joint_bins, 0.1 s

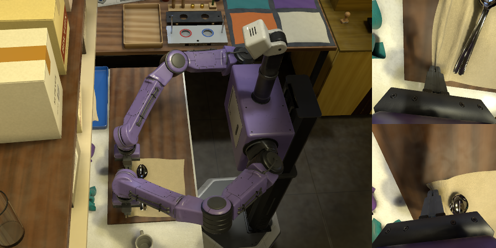R joints 106 -6 61 61 -35 -87 -4, 539 75 13, 0 0 -100, -100 4 0, 2. L joints 115 46 54 92 82 86 -79, 548 265 13, 1 0 -100, -100 4 -1, 2. Torso joints 742. Base. Camera 494 979 1540, -11 -58 -81, -99 10 6

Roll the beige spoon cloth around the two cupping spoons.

133 130 127 137 122 134 131 9 131 132 128 135 124 124 134 9 128 128 128 128
